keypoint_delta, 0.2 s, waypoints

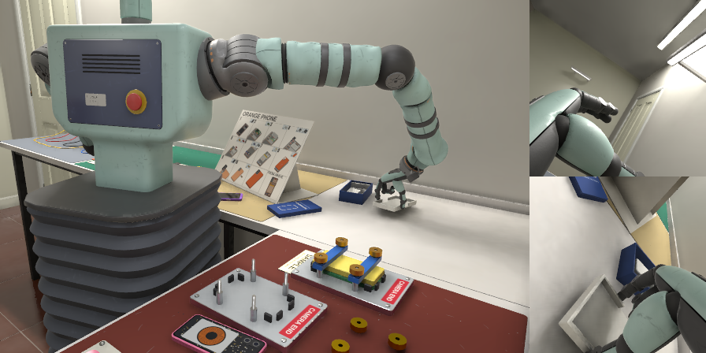R 371 353 1036, 12 98 12, -68 -1 73, 43, tips 13 0 104, 13 76 106, 5 37 57. L -451 -98 1412, 8 -11 99, 90 44 -3, 81, tips 13 10 103, 18 -89 104, 3 -89 105. Base. Camera 386, 1 27 96, 100 -2 0

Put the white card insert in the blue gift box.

R500495500490501511511501489t500514501i500486500m500500497 L500500500 B500500500
